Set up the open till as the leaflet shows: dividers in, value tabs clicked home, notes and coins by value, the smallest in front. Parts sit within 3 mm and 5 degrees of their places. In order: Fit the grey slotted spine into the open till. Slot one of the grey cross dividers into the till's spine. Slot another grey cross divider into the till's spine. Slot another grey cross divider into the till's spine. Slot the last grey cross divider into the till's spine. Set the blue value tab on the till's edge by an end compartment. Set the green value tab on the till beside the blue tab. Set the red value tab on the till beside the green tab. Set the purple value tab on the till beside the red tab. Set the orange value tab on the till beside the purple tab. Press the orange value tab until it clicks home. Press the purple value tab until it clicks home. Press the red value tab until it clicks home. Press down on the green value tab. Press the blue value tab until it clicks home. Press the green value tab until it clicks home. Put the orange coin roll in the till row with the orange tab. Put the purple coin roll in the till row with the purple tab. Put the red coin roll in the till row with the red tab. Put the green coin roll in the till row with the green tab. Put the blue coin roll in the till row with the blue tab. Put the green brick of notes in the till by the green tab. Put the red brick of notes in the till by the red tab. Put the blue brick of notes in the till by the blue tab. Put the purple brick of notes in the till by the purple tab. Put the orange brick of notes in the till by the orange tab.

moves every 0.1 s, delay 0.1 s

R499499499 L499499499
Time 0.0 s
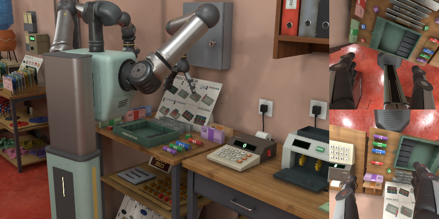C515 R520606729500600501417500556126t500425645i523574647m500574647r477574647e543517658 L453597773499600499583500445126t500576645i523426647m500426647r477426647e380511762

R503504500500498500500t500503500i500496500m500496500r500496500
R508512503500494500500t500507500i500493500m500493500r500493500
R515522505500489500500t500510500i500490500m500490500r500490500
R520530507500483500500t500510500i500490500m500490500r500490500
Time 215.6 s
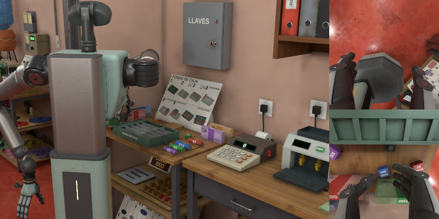C515 R438670816493599507430500428039t500471645i523528647m500528647r477528647e482573751 L334755702500600499540501592126t500576645i523426647m500426647r477426647e295616714

hold
R499506501
R497512502500501500500
R497514501
R500511501
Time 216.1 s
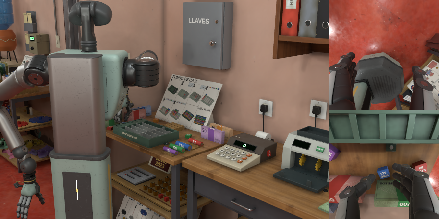C515 R438673816493600507430500429039t500471645i523528647m500528647r477528647e480575751 L334755702500600499540501592126t500576645i523426647m500426647r477426647e295616714

R501507499
hold
hold
hold
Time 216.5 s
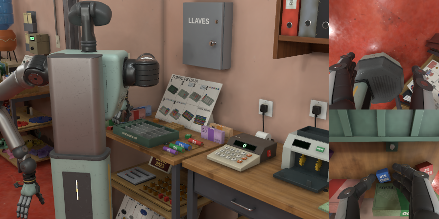C515 R437676817493599507430500429039t500471645i523528647m500528647r477528647e478578751 L334755702500600499540501592126t500576645i523426647m500426647r477426647e295616714

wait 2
R500498499t500503500i500496500m500496500r500496500
R500498500t500507500i500493500m500493500r500492500
Rt500510500i500490500m500490500r500494500
Rt500505500i500494500m500495500r500494500
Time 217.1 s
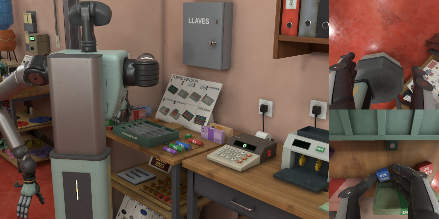C515 R437676817493599507429500429031t500474645i523523647m500523647r477523647e478578751 L334755702500600499540501592126t500576645i523426647m500426647r477426647e295616714

Rt500505500i500495500m500495500r500495500
Rt500509497i500496498m500494498r500495498
Rt500519492i500492496m500489496r500491496
R501497498t500522490i500490496m500486495r500490496
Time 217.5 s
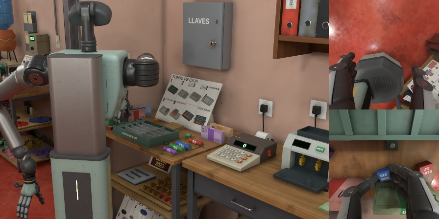C515 R437676817493599507430500429025t500479645i523516646m500521647r477517646e478578751 L334755702500600499540501592126t500576645i523426647m500426647r477426647e295616714

R502487498t500518492i500493498r500494498
R504475497500501500500t500516494i500492498m500481494r500496499
R506470496500507501500t500513495i500498500m500477492r500498500
R508471496500515501500t500511496i500501501m500478493
